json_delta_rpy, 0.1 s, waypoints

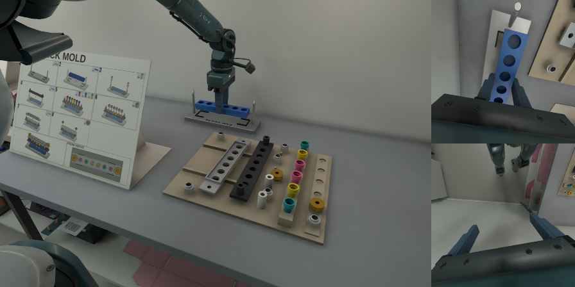R 317 -153 492, 0 0 -100, 0 100 0, 110. L 201 742 63, 0 0 -100, -32 -95 0, 36. Base. Camera 246 -42 425, -7 84 -54, 100 8 0

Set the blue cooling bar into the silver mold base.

{"right": {"position": {"x": 0.1, "y": -0.4, "z": -0.2}}, "left": {"position": {"x": -0.7, "y": 7.2, "z": -16.4}, "rotation": {"roll": 0.2, "pitch": 0.4, "yaw": -0.5}, "grip": 0.23}, "base": {"forward": -0.1, "left": -0.3, "turn_left": 0.0}}
